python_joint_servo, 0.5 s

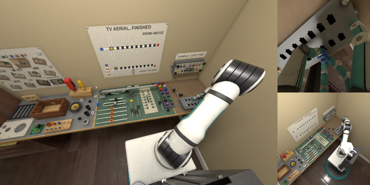R joints 60 36 91 0 53 124, 353 -507 79, 0 0 -100, -100 7 0, 19, tips 0 -19 145, 89 -29 145, 8 15 144, -8 15 144, -89 -29 145. Torso joints 665. Base. Camera 16 166 758, 63 -14 -77, -23 -97 0
arm.servo_j([1.046, 0.631, 1.590, 0.000, 0.924, 2.162])
arm.gripper.move(0.019)
arm.move_thumb(0.000, -0.019, 0.145)
arm.move_index(0.089, -0.029, 0.145)
arm.move_middle(0.008, 0.015, 0.144)
arm.move_ring(-0.008, 0.015, 0.144)
arm.move_little(-0.089, -0.029, 0.145)
torso.move(0.665)
base.move(0.000, 0.000, 0.000)

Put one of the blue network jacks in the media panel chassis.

arm.servo_j([1.052, 0.641, 1.598, 0.016, 0.902, 2.155])
arm.gripper.move(0.023)
arm.move_thumb(0.000, 0.019, 0.112)
arm.move_index(0.090, -0.029, 0.145)
arm.move_middle(0.009, -0.017, 0.126)
arm.move_ring(-0.009, -0.018, 0.125)
arm.move_little(-0.090, -0.029, 0.145)
